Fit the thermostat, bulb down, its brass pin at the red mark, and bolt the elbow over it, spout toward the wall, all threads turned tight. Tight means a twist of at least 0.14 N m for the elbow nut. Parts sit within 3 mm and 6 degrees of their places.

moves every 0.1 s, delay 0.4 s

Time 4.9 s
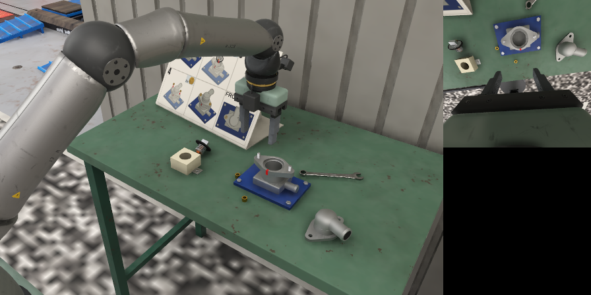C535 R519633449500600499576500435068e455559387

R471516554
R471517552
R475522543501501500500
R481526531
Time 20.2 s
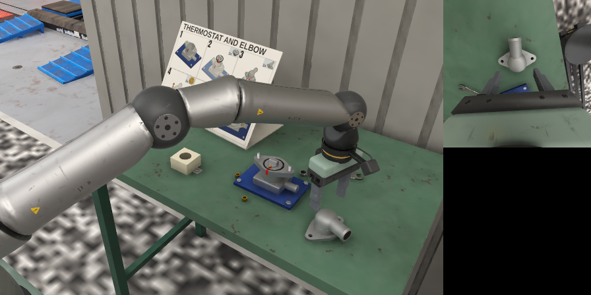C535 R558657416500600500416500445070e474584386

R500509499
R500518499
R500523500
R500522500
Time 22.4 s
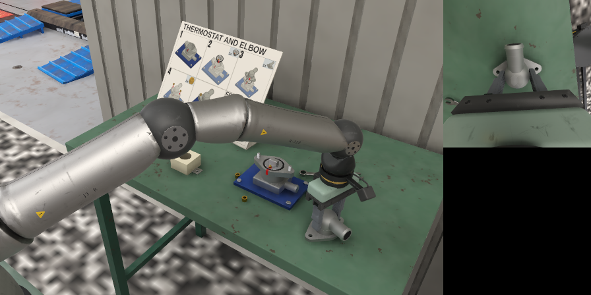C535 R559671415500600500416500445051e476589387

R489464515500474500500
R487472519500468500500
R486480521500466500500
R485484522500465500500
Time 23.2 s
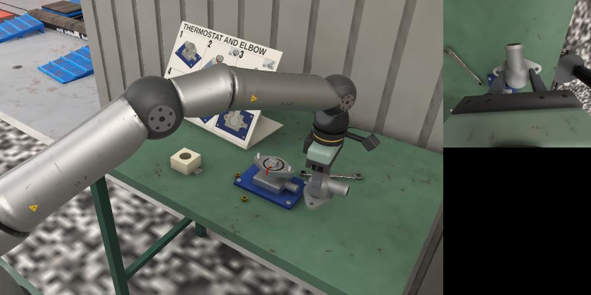C535 R554651423500600500449500414051e471579387

R484492524500465500500
R484492524500465500500
R483493526500466500500
R481495528500468500500
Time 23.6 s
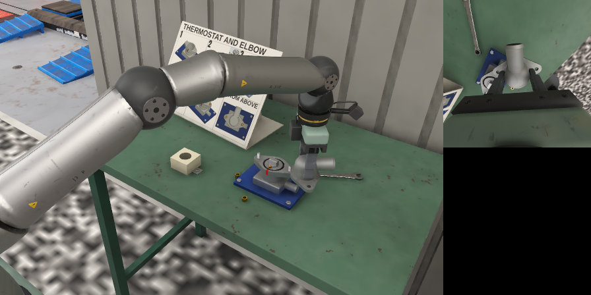C535 R546645434500600500508500400051e468576390

R482500527500474500500
R484506523500480500500
R490512515500489500500
R496514506
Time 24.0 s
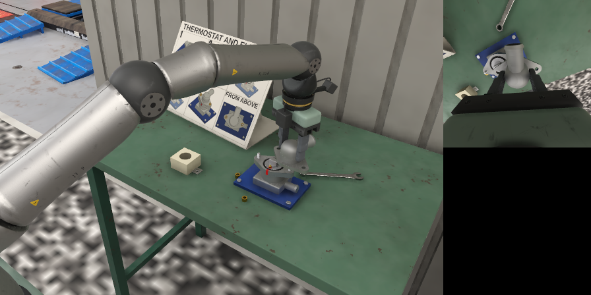C535 R540642444500600500553500415051e465575393

R499509501
hold
R500499500
hold
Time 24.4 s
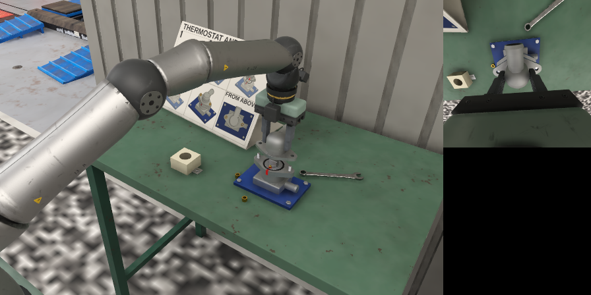C535 R532644455500600500580500440051e464577397

hold
R500502500
R500504499
R500505499500499500500
R500504500
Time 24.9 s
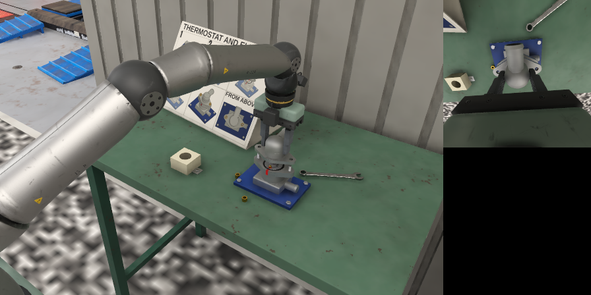C535 R532647456500600500580500440051e464577398

R500505500
R500505500
R500505500
R500505500
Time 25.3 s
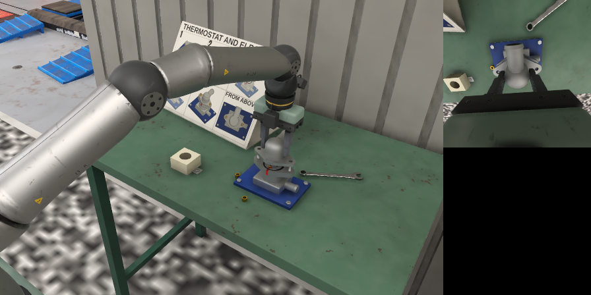C535 R532648455500600500580500441051e464577398

R500505500
R500505500
R500506500
R500504500
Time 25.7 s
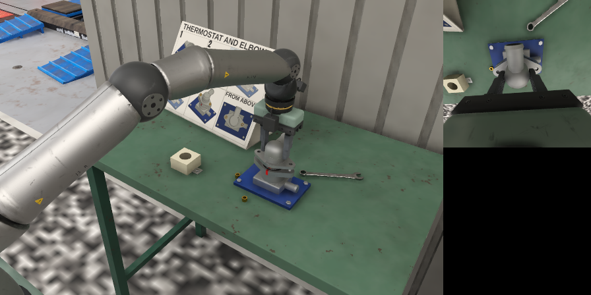C535 R532651456500600500581500441051e464578398

hold
hold
R500500500
hold
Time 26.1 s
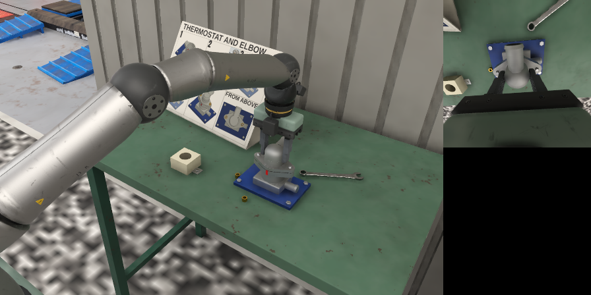C535 R532653456500600500581500441051e464579398

hold
hold
R500500500500500500510
R500501500500500500509
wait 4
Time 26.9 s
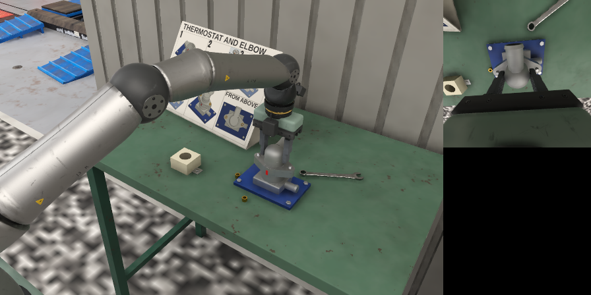C535 R532654456500600500581500441061e464579398

hold
R500490500
R500478500500501500500
R498468501500508500500
R494465502500517500500
R486475505500525500500
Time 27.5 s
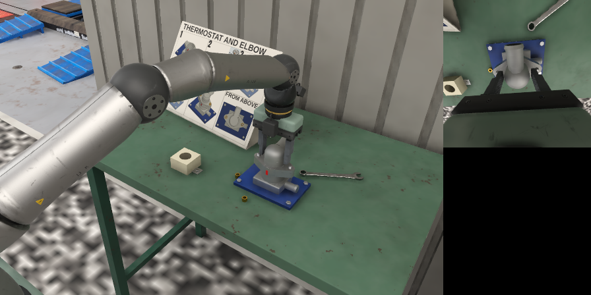C535 R532653456500600500581500441060e464579398

R479490508500530501500
R479505509500533501500
R481514508500534500464
R483519507500534500500
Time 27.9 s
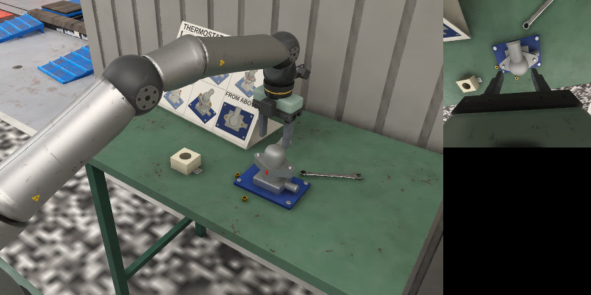C535 R531641456500600500572500431060e462575398

R484519507500534500500
R484520506500535500500
R484521506500534500500
R485524506500533500500
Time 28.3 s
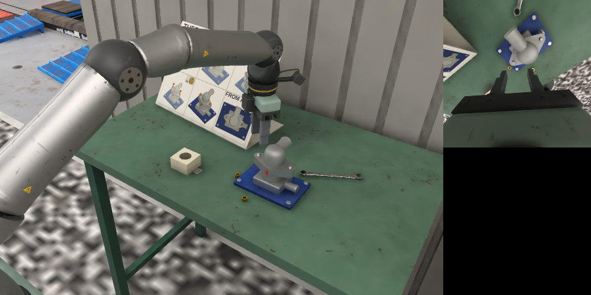C535 R522642460500600500530500405043e456569400

R485525506500531500500
R487526505500525500500
R490526504500518500500
R494522503500510500500
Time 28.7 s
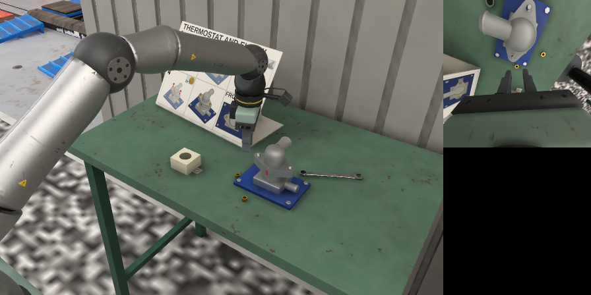C535 R514652463500600500472500404024e450568404

R498517501
R499509500
R499503500
hold
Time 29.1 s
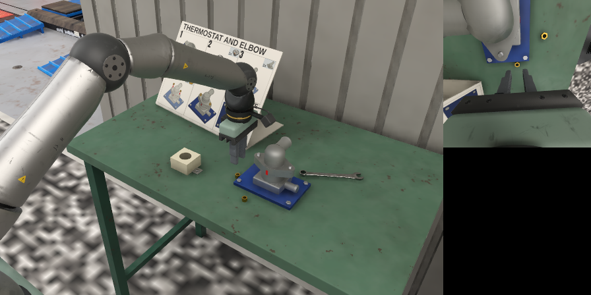C535 R509664465500600500441500419024e447570409

hold
R500507500
R500515500
R500518501
